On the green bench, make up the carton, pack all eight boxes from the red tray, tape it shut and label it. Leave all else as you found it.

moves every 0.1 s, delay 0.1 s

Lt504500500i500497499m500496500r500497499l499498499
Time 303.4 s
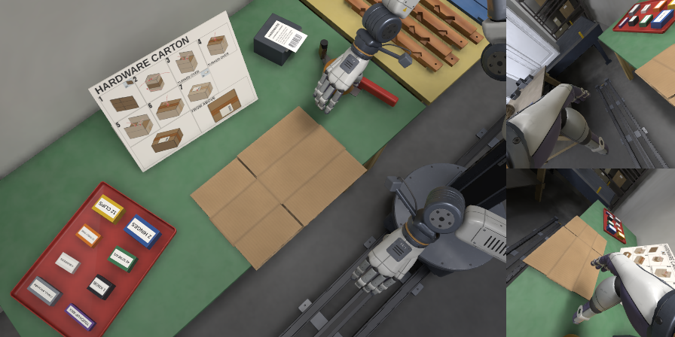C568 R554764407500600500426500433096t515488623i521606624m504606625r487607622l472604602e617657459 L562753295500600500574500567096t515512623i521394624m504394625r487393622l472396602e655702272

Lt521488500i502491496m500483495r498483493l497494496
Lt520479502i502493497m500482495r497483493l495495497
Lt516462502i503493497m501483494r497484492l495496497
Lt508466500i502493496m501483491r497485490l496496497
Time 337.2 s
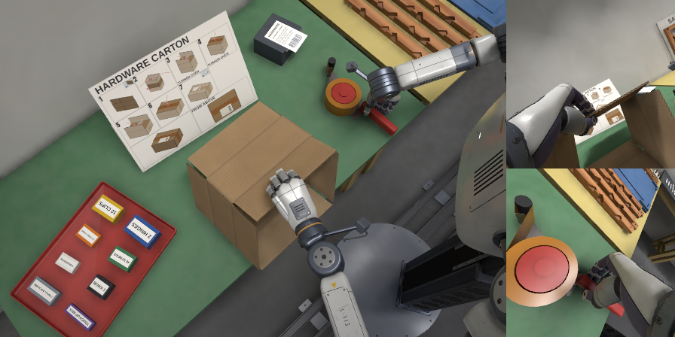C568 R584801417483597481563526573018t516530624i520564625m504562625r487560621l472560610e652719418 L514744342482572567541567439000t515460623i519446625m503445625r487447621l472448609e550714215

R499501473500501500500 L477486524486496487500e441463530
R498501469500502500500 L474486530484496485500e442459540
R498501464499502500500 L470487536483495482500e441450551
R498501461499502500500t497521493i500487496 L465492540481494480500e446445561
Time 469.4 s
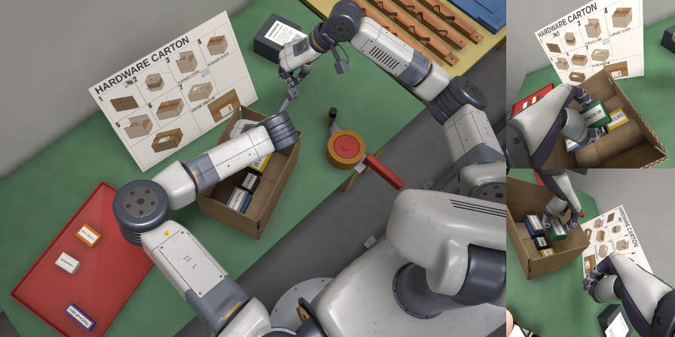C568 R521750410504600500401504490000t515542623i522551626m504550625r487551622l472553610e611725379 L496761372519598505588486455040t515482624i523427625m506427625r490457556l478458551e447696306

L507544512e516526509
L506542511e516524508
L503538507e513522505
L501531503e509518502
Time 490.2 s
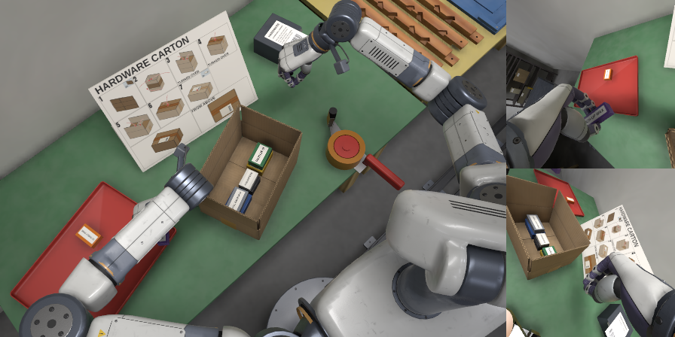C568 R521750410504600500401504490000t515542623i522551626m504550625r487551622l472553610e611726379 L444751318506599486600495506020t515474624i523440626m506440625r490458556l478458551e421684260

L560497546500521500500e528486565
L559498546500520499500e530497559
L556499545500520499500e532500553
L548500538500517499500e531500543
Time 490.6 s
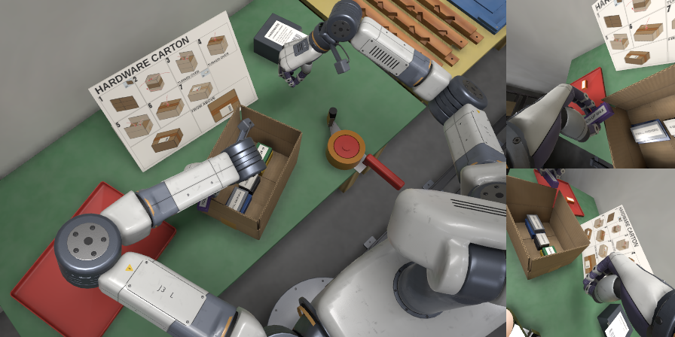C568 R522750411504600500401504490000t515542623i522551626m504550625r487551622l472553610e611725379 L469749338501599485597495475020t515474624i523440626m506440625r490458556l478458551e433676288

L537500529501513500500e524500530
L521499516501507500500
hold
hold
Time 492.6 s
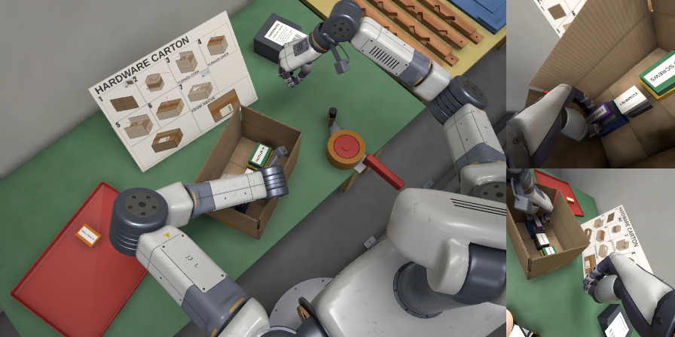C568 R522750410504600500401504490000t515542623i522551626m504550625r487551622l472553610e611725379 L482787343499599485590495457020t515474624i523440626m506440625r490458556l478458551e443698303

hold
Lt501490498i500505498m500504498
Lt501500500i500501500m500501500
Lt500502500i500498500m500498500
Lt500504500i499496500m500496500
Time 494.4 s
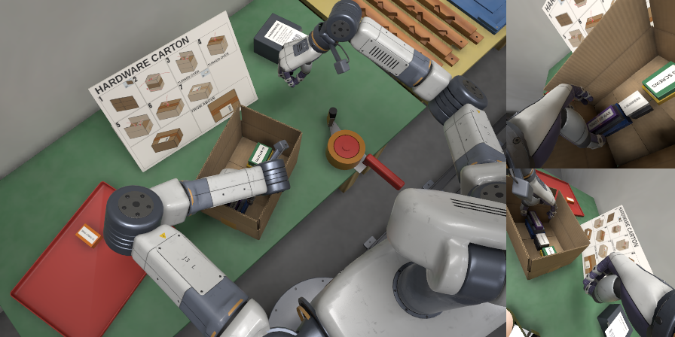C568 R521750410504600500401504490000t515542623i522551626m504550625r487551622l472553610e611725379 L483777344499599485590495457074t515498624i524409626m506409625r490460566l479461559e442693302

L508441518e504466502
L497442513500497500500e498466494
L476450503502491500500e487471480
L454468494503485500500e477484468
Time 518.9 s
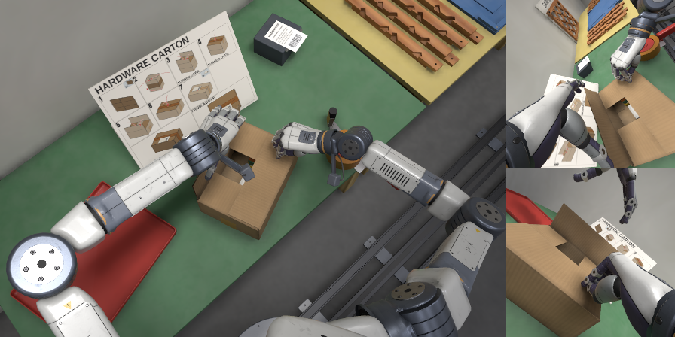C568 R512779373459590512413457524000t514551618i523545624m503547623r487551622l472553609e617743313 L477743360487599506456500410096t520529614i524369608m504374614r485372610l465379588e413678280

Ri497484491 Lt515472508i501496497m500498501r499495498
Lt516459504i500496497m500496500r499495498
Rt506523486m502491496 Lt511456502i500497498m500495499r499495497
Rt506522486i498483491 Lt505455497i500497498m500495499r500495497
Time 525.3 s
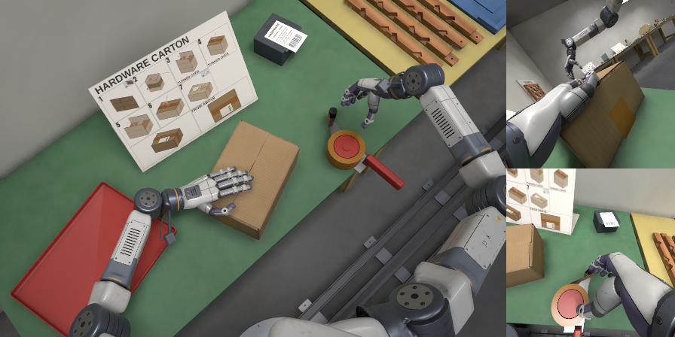C568 R567771398468587462460524589075t514501624i521592625m504591626r487592621l472592608e622725320 L477796345558580512425559470035t563408564i526363604m504353608r484361604l462380589e414753259

R542525491471524500500
R537528486470523500500
R533530482469522501500
R527532478469521502500
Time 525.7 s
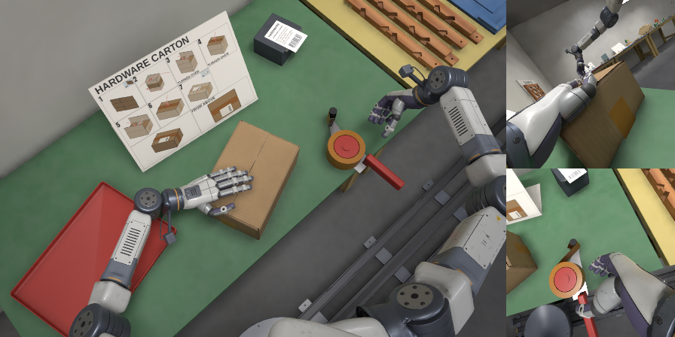C568 R584780392450565443490561579075t514501624i521592625m504591626r487592621l472592608e622725320 L477796345558580512425559470035t563409563i526363604m504353608r484361604l462380589e414753259

R523533476469520502500t501500500
R517532476471518503500
R512529479475514503500
R506518489485508501500
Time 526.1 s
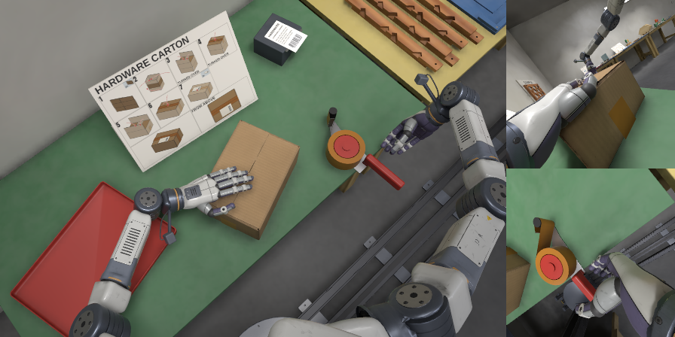C568 R592791380431536438505589546075t515501624i521592625m504591626r487592621l472592608e619730320 L477796345558580512425559470036t563409563i526364604m504353608r484361604l462380589e414753259

R502508498
hold
hold
hold
hold
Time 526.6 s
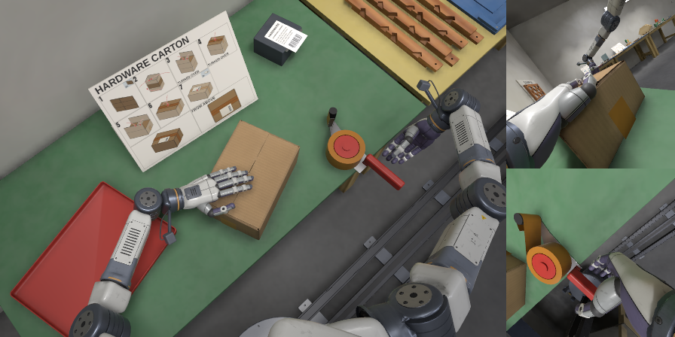C568 R593794378428531438507592538075t515501624i521592625m504591626r487592621l472592608e616732321 L477796345558580512425559470035t563409563i526364604m504353608r484361604l462380589e414753259

hold
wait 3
R499502503
R499503505
R499504505
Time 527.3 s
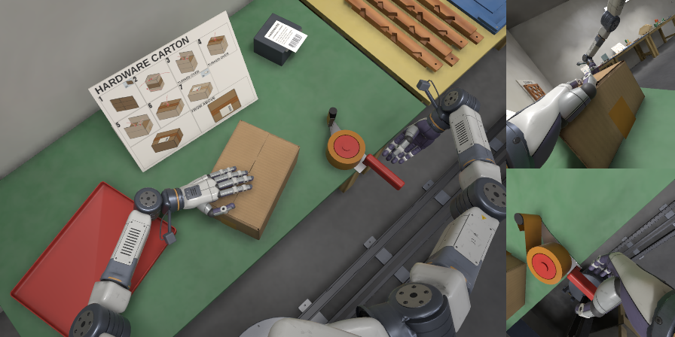C568 R593793378428531438507592538075t515501624i521592625m504591626r487592621l472592608e616732321 L477796345558580512425559470035t563409563i526364604m504353608r484361604l462380589e414753259

hold
hold
hold
R494509498
R488517493
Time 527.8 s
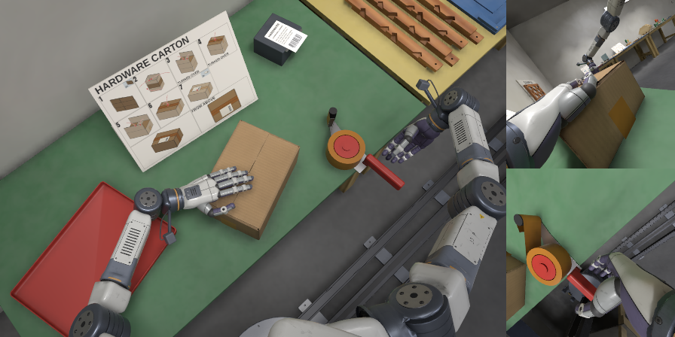C568 R593794379428531438507592538075t515501624i521592625m504591626r487592621l472592608e615732322 L477796345558580512425559470035t563409563i526364604m504353608r484361604l462380589e414753259

R483521488499501500500
R482519487
R481515486e513500487
R480512486
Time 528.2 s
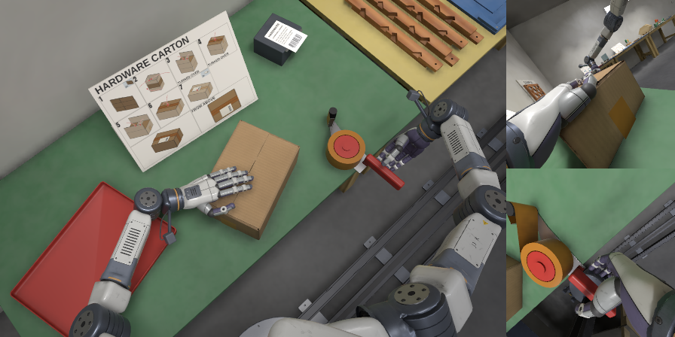C568 R587801373427531438507592538075t515501624i521592625m504591626r487592621l472592608e619735317 L477796345558580512425559470036t563409563i526364604m504353608r484361604l462380589e414753259

R481510486
R480510486
R481509486
R484508488
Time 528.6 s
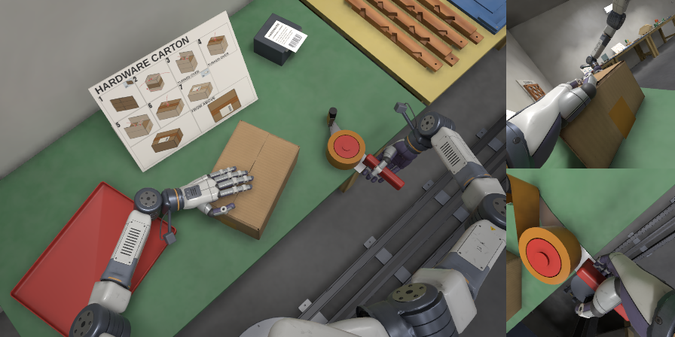C568 R578804366427531439507592538075t515501624i521592625m504591626r487592621l472592608e624734312 L477796345558580512425559470035t563409563i526364604m504353608r484361604l462380589e414753259

R490505494
hold
hold
hold
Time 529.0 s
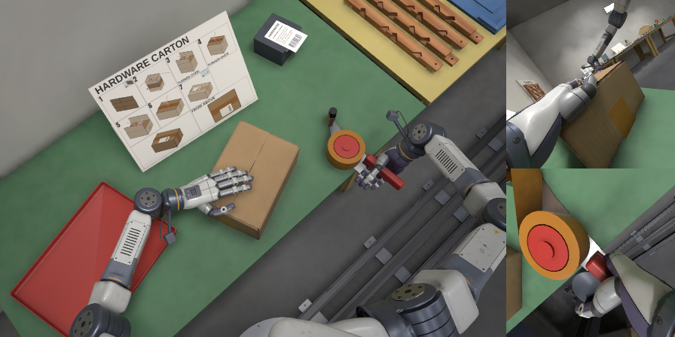C568 R574806362427531439507592538075t515501624i521592625m504591626r487592621l472592608e626734310 L477796345558580512425559470036t563409563i526364604m504353608r484361604l462380589e414753259

Rt502517500i500489500m500486499r500485500l496500500
Rt502519500m499489501r498487501l496487504
Rt502517500m499483497r498483499l498484504
Rm500484496r499483497l499484503
Ri500497500m501484495r501484496l501484501
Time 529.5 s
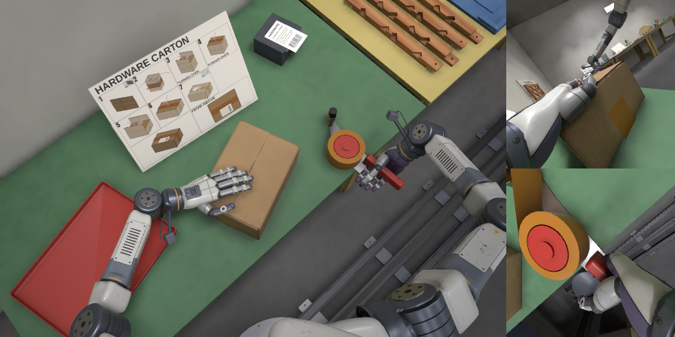C568 R574806362427531439507592538047t517518624i521581625m504579626r486578622l469581612e626734310 L477796345558580512425559470035t563409563i526364604m504353608r484361604l462380589e414753259

Rm501485494r502484495l503485500
Ri499497500m501485493r502485494l504485499
Rm501486492r502486493l505486498
Ri499500500m500487491r502486492l506486497
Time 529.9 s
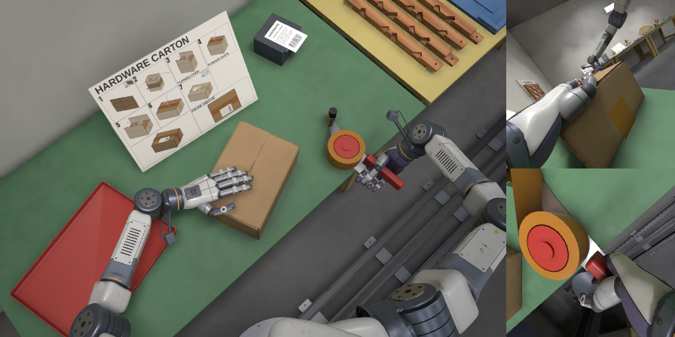C568 R574806362427531439507592538033t518521624i521579625m505559618r487558616l472562612e626734310 L477796345558580512425559470035t563409563i526364604m504353608r484361604l462380589e414753259

Ri500503500m500488490r502487491l506487496
Ri501505500m500489489r501488490l506487495
R500502502500500500500m501490489r501489490l505487494
Ri501501500m500491488r501490489l505488493
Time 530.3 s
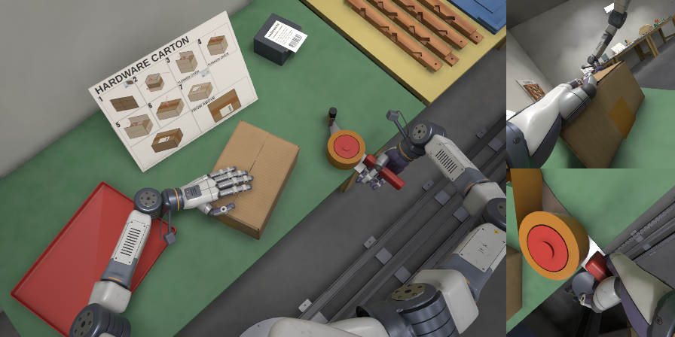C568 R574806362427530439507592538026t518521624i520581625m505543606r490541605l478545608e626734310 L477796345558580512425559470036t563409563i526364604m504353608r484361604l462380589e414753259

Ri500498500m500492488r501491489l505489492
Rt501513500i500491500m500494489r501494490l498506502
Rt503525496m500494488r501493488l499506502
Rt505535487m500496489r501494488l499506502
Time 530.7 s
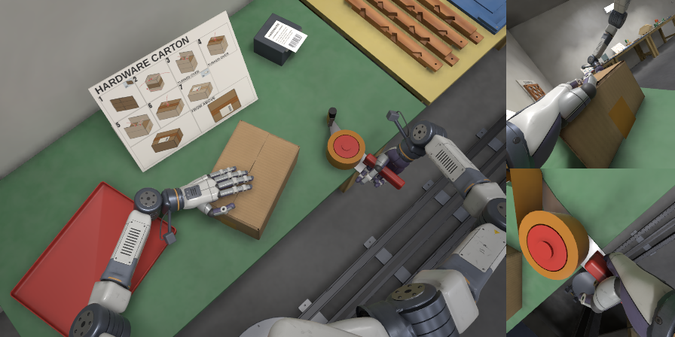C568 R574806362427530439506592538018t518523624i521580625m505532591r491530592l481534601e626734310 L477796345558580512425559470035t563409563i526364604m504353608r484361604l462380589e414753259

Rt506537480i500497500m500498491r501496489l499506501
Rt506533475i500498500m500500493r500499492l500501499
R499502503t505527473m500501495r500501494l504491493
Rt503522471m500502495r500502495l505488492
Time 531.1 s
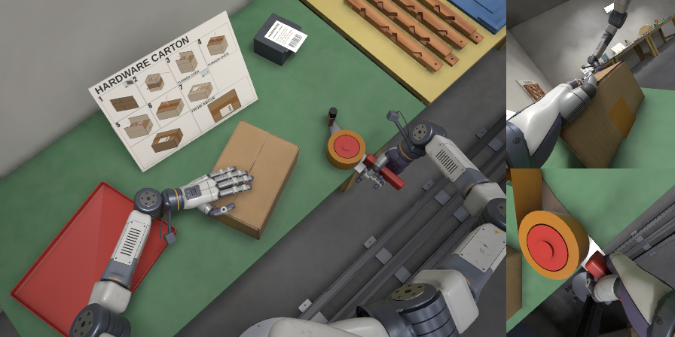C568 R574806362427530439506592538000t524564608i521573625m505529579r492524578l479543605e626734310 L477796345558580512425559470036t563409563i526364604m504353608r484361604l462380589e414753259

Rt502518475i499498500m500502495r500502495
Rt501515481m500502495r500502496l501496497
Rt501513485i499491499m501502494r500502496l502498498
Ri500487499m502501494r500502496
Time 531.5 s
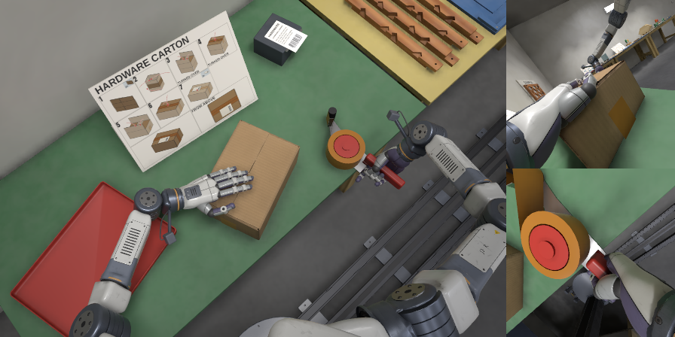C568 R574806363427531439506592539000t525574594i520578626m504532576r492527572l481533599e626734309 L477796345558580512425559470035t563409563i526364604m504353608r484361604l462380589e414753259

Ri501486498m503501492r500503496
Lt500501503i500499499m500502502r500501501
R500501502 Lt500502504m500504503
R500489503i500498501m497504498r499502496 Lt499503505i499500500m500505504r500502501
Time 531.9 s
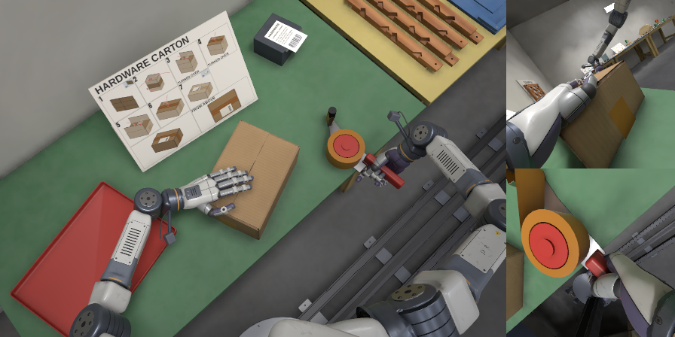C568 R574806362427531439505591540000t525572595i521575625m507533570r492529568l484533598e626734309 L477796345558580512425559470036t563409564i526363604m504353608r484361604l462380589e414753259

R502474504499499498500m496504498 Lt499502504i499503503m500506505r500503502
R510462510506493499500i500495502m496505499r499502496 Lt499502503i499505505m501507506r500504503
R520458517515487499500i500490501m498504498 Li499505505m501508507r500504504
R529462525523481498500t502513486i500488500m500503496
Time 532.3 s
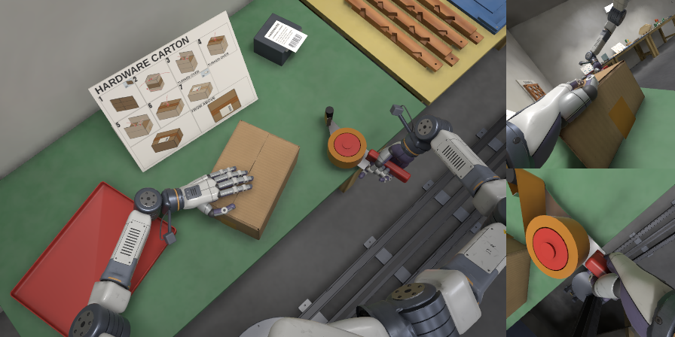C568 R576796363430534437505590543000t524573594i521581626m504536570r491530566l483532597e629728309 L477796345558580512425559469037t563411568i525364605m504355609r483361603l462380589e414753259

R532468531528478497500m502502494
R530473537530478496500
R526475542532479496500m503502493
R519475548533481495500m504501492
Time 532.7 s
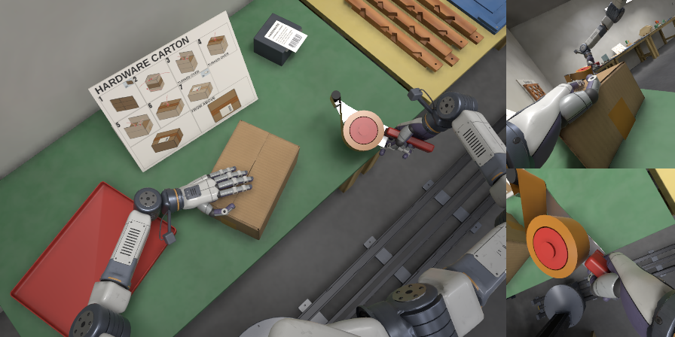C568 R589782374451561437492569572000t525574594i521580626m504538569r491531566l483532597e632720309 L477796345559580512426559469036t563412568i525365606m504356611r483362604l461380590e414753259

R512476552534483494500m504501491l501499499
R502476557535485494500m504501490l502498497e496498505
R493476560536488495500i500489500m502500490
R484474561537490495500m500500490
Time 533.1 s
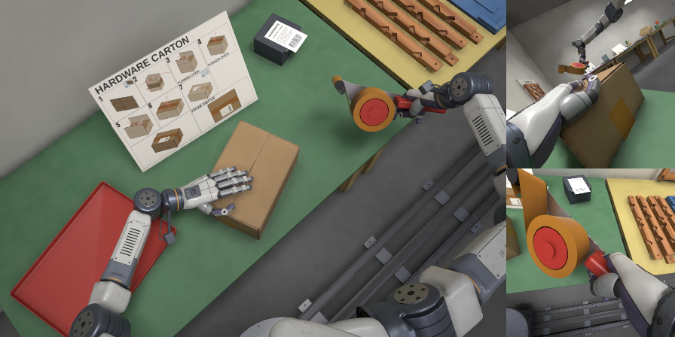C568 R596773395472589464475529592000t525574594i521580626m507537568r491531566l484531596e631718311 L477796345559580512426559469036t563412567i525365606m504356611r483362604l461380590e414753259

R477473560537492495500
R469470558537492494500
R462468554537493493500
R454465548537492491500
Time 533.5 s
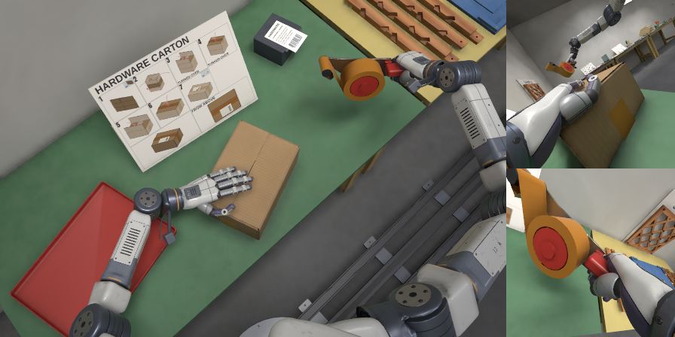C568 R589761421484598511462483591000t525574594i521580627m506536568r491531565l485530594e626722316 L477796344559580512426559469036t563412567i525365606m504356611r483362604l461380590e414753259

R447466539535492488500
R442469528533491485500
R438473518531489482500
R437480508527488478500 Lt500497495i501497496m500498498r501499500
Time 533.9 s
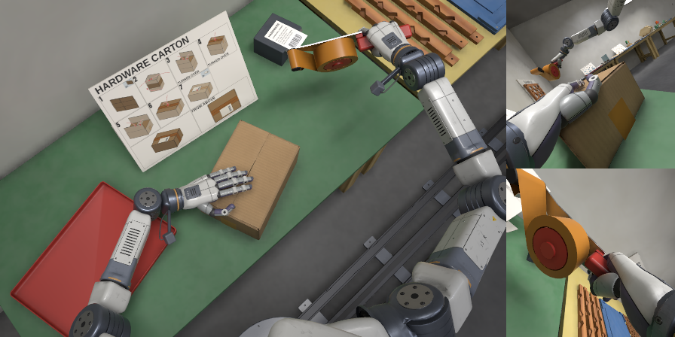C568 R569745438497582557445451568000t525574594i521580627m506536568r491531565l485530594e618728322 L477796345559580511426559469036t563412567i525365606m504356611r483362604l461380590e414753259

R439487500523489475500 Li502495494m500496496r501499499
R443495492520489472500 Li503494493m501496496
R448501486518490469500 Lt499498497i503495494r501501500
R454507481516491468500 Li500499500m501503502r501503502
